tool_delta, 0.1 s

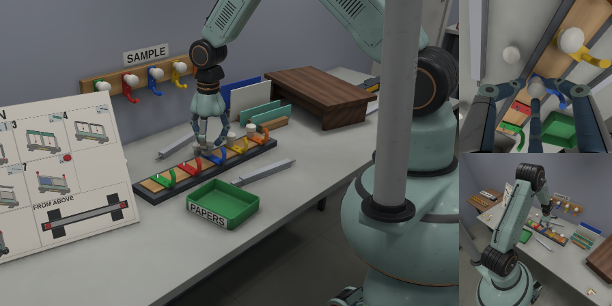R -39 590 1174, 1 100 0, 73 -1 -68, 37, tips 0 -27 147, 23 13 147, -23 13 146. Base. Camera 662, 2 47 88, 100 -4 0

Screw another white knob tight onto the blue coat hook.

R500500500500500500490t500506500i496497500m504498500 B500500500
